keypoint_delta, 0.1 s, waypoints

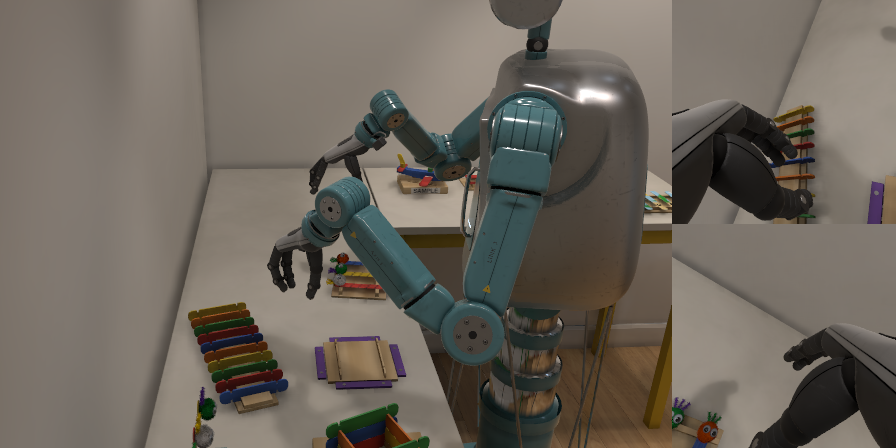R 17 556 1464, 0 100 0, -96 0 28, 96, tips 15 -12 123, 21 106 124, 4 106 125. L -56 592 1077, 0 100 0, 80 0 -60, 36, tips 15 -20 124, 24 -69 126, 6 -72 125. Base. Camera 1508, 1 40 92, 100 -2 0

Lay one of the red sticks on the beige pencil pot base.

R500500500 L483507479482500508513500491t500490500i500507500m500512500 B500500500
